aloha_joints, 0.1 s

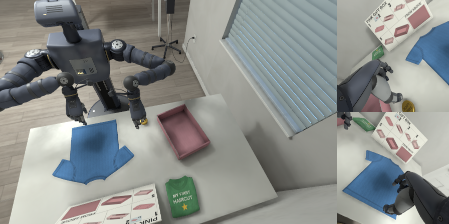R joints 97 25 -83 126 64 -100 98, 437 -23 921, 0 1 -100, 100 -2 0, 42, tips 15 6 125, 15 83 125, 6 43 75, -10 40 66, -21 39 60. L joints 75 59 -60 119 61 -88 54, 526 245 921, 0 0 -100, -100 -1 0, 45, tips 15 -5 124, 15 -86 126, 6 -43 75, -10 -40 66, -21 -39 60. Torso joints 550. Base. Camera 955 269 1677, -50 18 -85, 27 96 5
[1.316, 1.027, -1.040, 2.076, 1.067, -1.540, 0.943, 0.47, 0.015, -0.005, 0.124, 0.015, -0.086, 0.126, 0.006, -0.043, 0.075, -0.010, -0.040, 0.066, -0.021, -0.039, 0.060, 1.694, 0.431, -1.456, 2.194, 1.118, -1.753, 1.712, 0.44, 0.015, 0.006, 0.125, 0.015, 0.083, 0.125, 0.006, 0.043, 0.075, -0.010, 0.040, 0.066, -0.021, 0.039, 0.060, 0.550, 0.000, 0.000, 0.000]

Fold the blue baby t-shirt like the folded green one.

[1.309, 0.953, -1.064, 2.006, 1.020, -1.526, 0.936, 0.29, 0.015, -0.018, 0.124, 0.015, -0.075, 0.126, 0.006, -0.043, 0.075, -0.010, -0.040, 0.066, -0.021, -0.039, 0.060, 1.674, 0.363, -1.478, 2.159, 1.084, -1.747, 1.729, 0.28, 0.015, 0.018, 0.125, 0.015, 0.075, 0.125, 0.006, 0.043, 0.075, -0.010, 0.040, 0.066, -0.021, 0.039, 0.060, 0.550, 0.000, 0.000, 0.000]
